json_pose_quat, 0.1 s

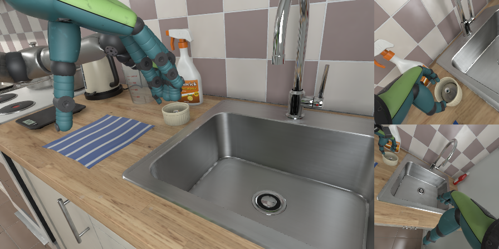R 518 0 1156, 0 0 -100, 92 39 0, 96, tips 15 -12 123, 21 106 124, 4 106 125, -13 107 122, -28 104 102. L 609 444 999, 10 1 -99, -91 -41 -10, 52, tips 15 -11 123, 23 -77 125, 6 -79 125, -10 -41 65, -21 -39 59. Camera 557 -264 1245, 12 89 -45, 97 -19 -12
{"right": {"position": [0.518, 0.000, 1.156], "rotation": [0.000, -0.551, -0.834, 0.000], "gripper": 0.096, "thumb": [0.015, -0.012, 0.123], "index": [0.021, 0.106, 0.124], "middle": [0.004, 0.106, 0.125], "ring": [-0.013, 0.107, 0.122], "little": [-0.028, 0.104, 0.102]}, "left": {"position": [0.609, 0.444, 0.999], "rotation": [0.030, -0.837, 0.544, -0.042], "gripper": 0.052, "thumb": [0.015, -0.011, 0.123], "index": [0.023, -0.077, 0.125], "middle": [0.006, -0.079, 0.125], "ring": [-0.010, -0.041, 0.065], "little": [-0.021, -0.039, 0.059]}}

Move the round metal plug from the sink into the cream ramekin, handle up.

{"left": {"position": [0.581, 0.431, 1.034], "rotation": [0.029, -0.837, 0.545, -0.041], "gripper": 0.046, "thumb": [0.015, -0.016, 0.124], "middle": [0.007, -0.078, 0.125]}}
